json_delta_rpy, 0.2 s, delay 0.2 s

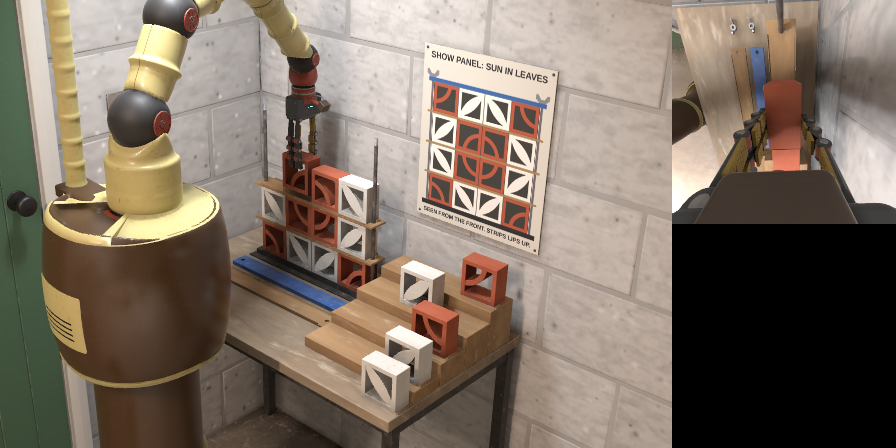R 661 217 344, 0 0 -100, 100 8 0, 48. Base. Camera -917 -1638 1255, 61 67 -41, 74 -67 1

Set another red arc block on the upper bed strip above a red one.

{"arm": {"position": {"x": 1.1, "y": -6.7, "z": -4.6}, "grip": 0.28}}
